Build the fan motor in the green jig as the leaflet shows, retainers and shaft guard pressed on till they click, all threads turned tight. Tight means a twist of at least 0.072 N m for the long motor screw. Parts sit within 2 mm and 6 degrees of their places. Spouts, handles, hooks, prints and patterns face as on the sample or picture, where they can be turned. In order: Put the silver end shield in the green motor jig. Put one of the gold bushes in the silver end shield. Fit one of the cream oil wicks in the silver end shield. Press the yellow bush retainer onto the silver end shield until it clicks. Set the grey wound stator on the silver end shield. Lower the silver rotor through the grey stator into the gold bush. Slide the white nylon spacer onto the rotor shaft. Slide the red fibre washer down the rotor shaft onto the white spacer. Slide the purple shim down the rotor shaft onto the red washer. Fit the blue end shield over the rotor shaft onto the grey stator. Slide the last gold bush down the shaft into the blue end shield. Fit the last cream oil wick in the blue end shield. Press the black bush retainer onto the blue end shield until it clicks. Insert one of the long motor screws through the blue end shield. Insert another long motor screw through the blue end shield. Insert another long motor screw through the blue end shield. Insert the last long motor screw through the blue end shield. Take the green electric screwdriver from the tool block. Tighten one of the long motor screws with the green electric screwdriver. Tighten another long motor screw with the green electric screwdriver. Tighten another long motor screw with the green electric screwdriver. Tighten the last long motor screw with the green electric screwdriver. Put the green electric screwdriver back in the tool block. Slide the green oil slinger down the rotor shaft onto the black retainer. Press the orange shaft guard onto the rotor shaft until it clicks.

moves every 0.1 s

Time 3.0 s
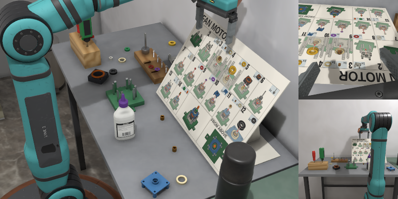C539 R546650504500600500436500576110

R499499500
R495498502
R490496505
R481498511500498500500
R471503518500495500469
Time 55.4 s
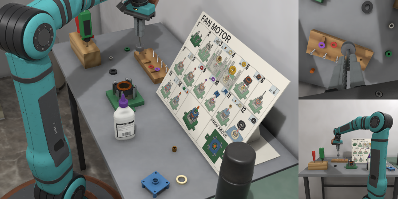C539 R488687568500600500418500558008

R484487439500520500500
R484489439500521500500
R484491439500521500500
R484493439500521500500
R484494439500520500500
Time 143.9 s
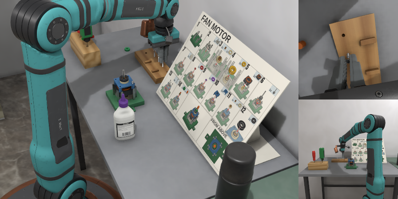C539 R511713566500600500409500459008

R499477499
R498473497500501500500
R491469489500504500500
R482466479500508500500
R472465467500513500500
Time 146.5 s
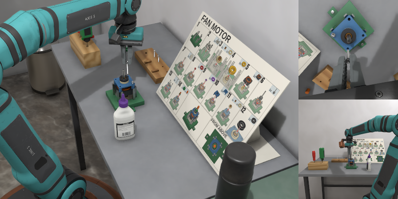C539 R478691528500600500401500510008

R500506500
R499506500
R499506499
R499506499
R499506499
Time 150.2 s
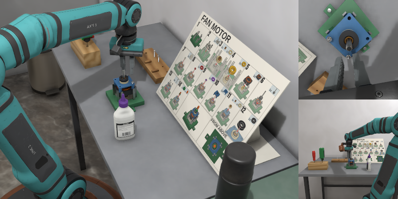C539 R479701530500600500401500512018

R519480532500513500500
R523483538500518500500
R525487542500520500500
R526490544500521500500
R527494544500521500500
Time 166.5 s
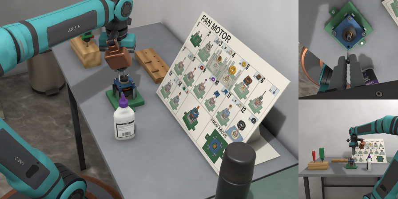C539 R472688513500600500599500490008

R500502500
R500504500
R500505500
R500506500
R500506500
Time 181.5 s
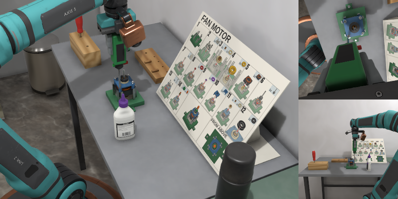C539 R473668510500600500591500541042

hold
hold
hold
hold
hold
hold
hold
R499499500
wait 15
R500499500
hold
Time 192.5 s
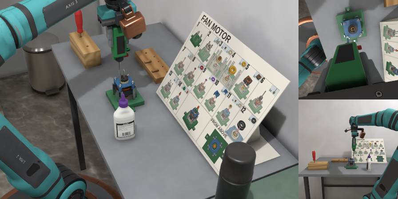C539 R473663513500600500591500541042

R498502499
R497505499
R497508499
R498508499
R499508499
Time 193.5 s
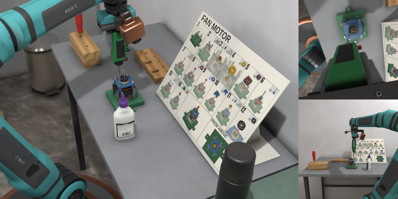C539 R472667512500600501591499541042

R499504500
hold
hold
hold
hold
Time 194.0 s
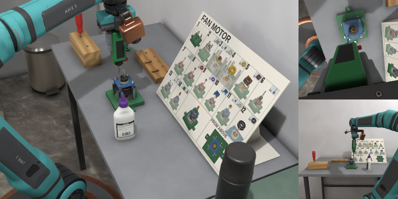C539 R472667513501600501591499541042

R500504500
hold
hold
hold
hold
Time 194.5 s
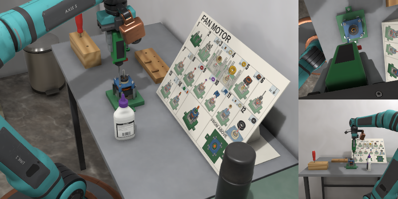C539 R472667513500600501591500541042

hold
hold
hold
R499504499
hold
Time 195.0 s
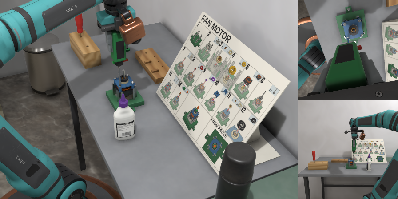C539 R472667513500600501591499541042

hold
hold
hold
hold
hold
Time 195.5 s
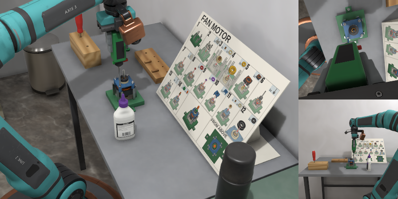C539 R472667512501600501591499541042

R500503500
hold
hold
hold
hold
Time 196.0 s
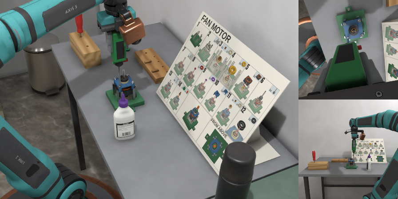C539 R472667513500600501591500541042

R499503499
hold
hold
R500503500
hold
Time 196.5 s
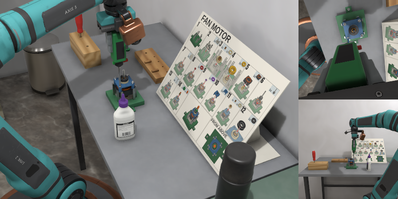C539 R472668513500600501591499541042

hold
hold
hold
hold
hold
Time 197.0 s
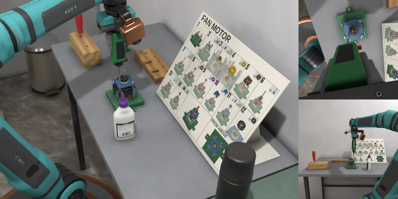C539 R472668513501600501590499543042

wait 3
R500504499
hold
hold
R500501500499500500500
R500499500499498500500
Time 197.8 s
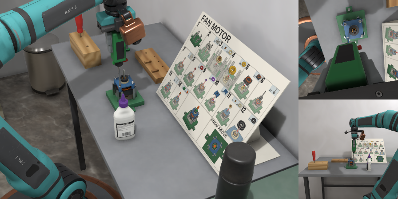C539 R472668513500600501590499543042

R500496499499497500500
R500493499
R499489499500500500500
R500487500500502500500
R506487502500503500500
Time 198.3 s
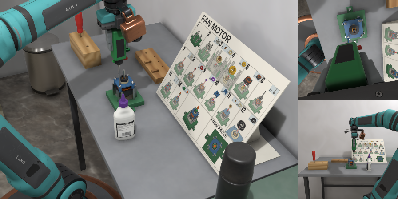C539 R472666513500600500590500544042

R512488505500504500500
R520492509
R524496512
R523500510
R517503507
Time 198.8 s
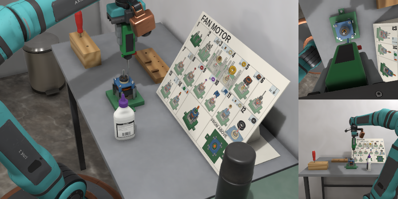C539 R481663516500600500591500541042

R509504503
R503506501
R500507500
R499507500
R499506499
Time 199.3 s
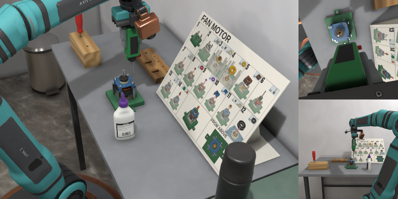C539 R483666517500600500591500541042

R499505499
hold
hold
hold
hold
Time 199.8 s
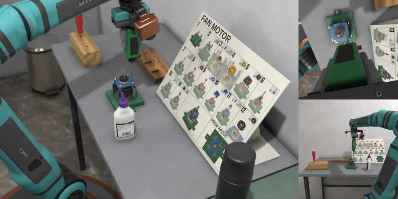C539 R483666517500600501591499541042

hold
hold
hold
hold
hold
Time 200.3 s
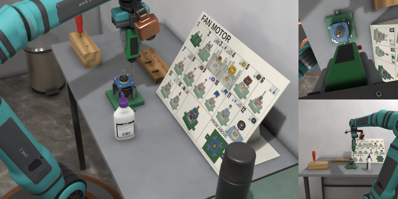C539 R483667517500600500591499541042

R500504500
hold
hold
R499504499
hold
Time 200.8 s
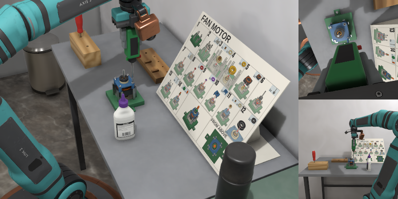C539 R483667517500600500591500541042

hold
hold
hold
R500504500
hold
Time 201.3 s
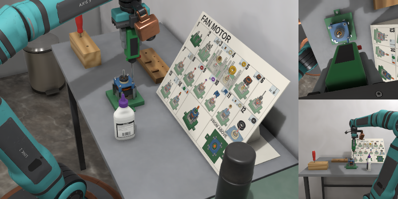C539 R483667517500600500591500541042

hold
hold
R499504499
hold
hold
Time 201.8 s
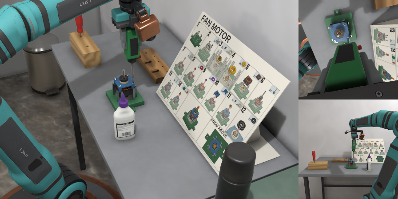C539 R483667517500600500591500541042

hold
hold
hold
hold
hold
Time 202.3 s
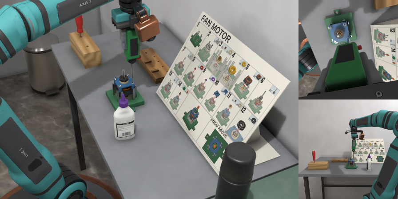C539 R483668517500600500591500541042

hold
hold
hold
hold
hold
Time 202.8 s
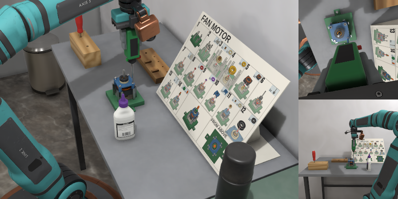C539 R483668517501600500591499542042

hold
hold
R500503500
hold
hold
R500501499500500500500
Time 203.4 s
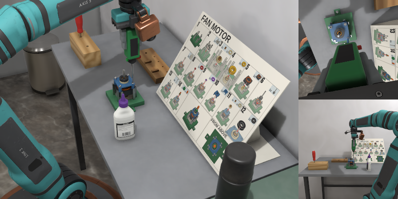C539 R483668517500600500591500542042

R499499499500498500500
R499496499500497500500
R499493499
R499489499
R499486500500502500500
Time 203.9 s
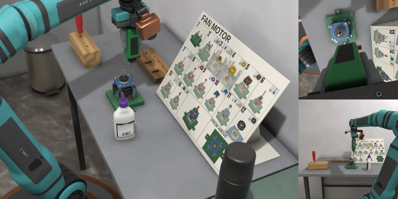C539 R483666517500600500589500545042

R497487506500503500500
R494488512500504500500
R490492520
R487495524
R488500522
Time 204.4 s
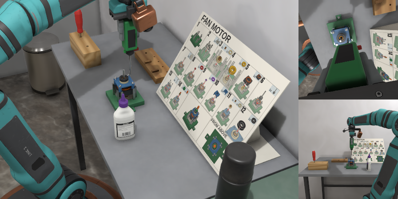C539 R481663524500600500591500541042

R491502516
R495505509
R497506504
R499507501
R499507499
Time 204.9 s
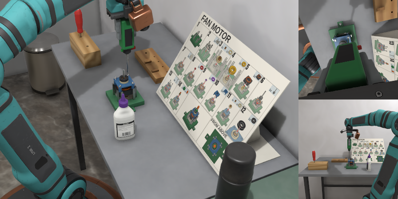C539 R478665528500600500591500541042

R499506499
R499505499
hold
hold
hold
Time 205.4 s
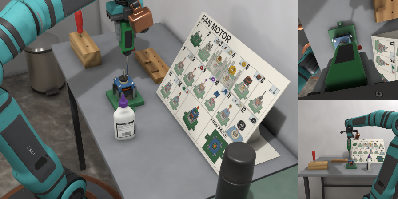C539 R478666528501600500591499541042

hold
hold
hold
hold
R499504499
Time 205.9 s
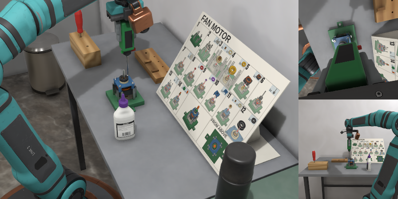C539 R478667528501600500591499541042

hold
hold
R500504499
hold
hold
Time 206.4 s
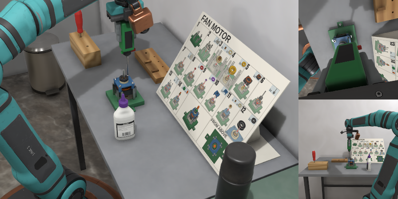C539 R478667528500600501591500541042

hold
hold
R499504499
hold
hold
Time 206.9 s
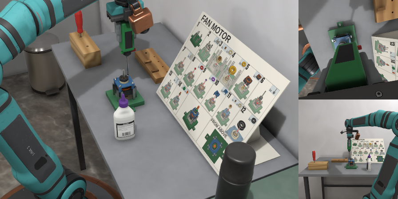C539 R478667528501600501591499541042

hold
hold
hold
hold
hold
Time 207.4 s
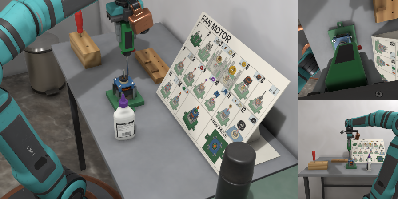C539 R478667528501600501591499541042

hold
hold
hold
R500503499
hold
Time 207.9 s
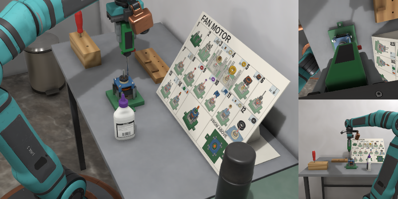C539 R478667528501600501591499541042

hold
R499503500
hold
hold
hold
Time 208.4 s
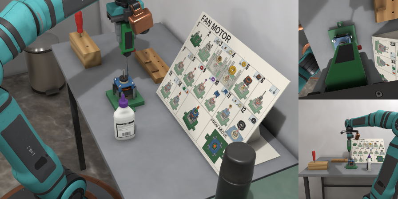C539 R478668528500600500591499541042

R499503499
hold
hold
R500503499500502501500
hold
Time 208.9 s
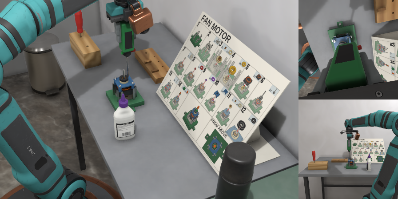C539 R478668528501600500590499543042

hold
R499501499500500501500
R499499499500498501500
R499496499500497501500
R499493499
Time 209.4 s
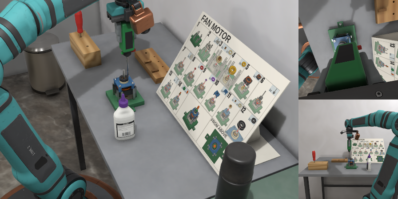C539 R478667528500600500590500545042

R499489499
R498486498500502500500
R493486496500503500500
R487488493500504500500
R479492490
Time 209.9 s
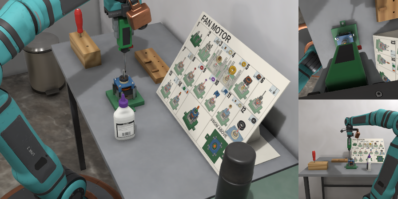C539 R476663527500600500591500542042

R474496488
R476499489
R482502491
R490505495
R495507498
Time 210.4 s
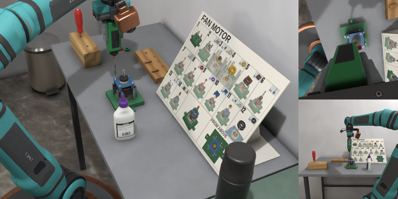C539 R468664523500600500591500541042

R498508499
R499507499
R500505499
R499504499
hold
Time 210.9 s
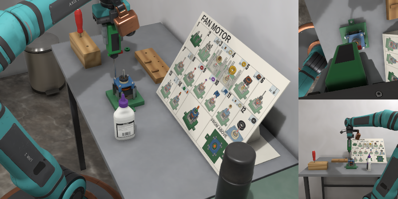C539 R468666523500600501591500541042

R499505500
hold
hold
hold
hold
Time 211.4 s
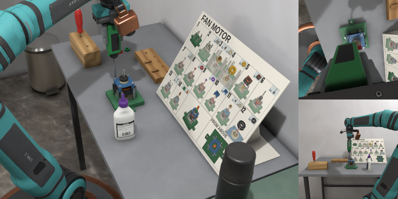C539 R468667523500600501591500541042

hold
hold
hold
hold
hold
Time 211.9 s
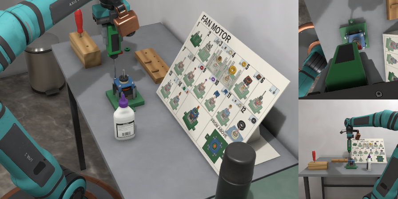C539 R468667523500600500591500541042

hold
R499504499
hold
hold
hold
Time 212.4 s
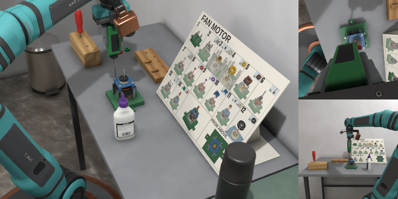C539 R468667523500600501591500541042

hold
hold
hold
hold
hold
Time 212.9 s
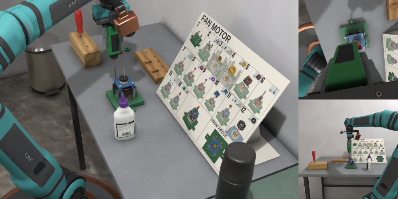C539 R468667523500600501591500541042

hold
R500504499
hold
hold
hold
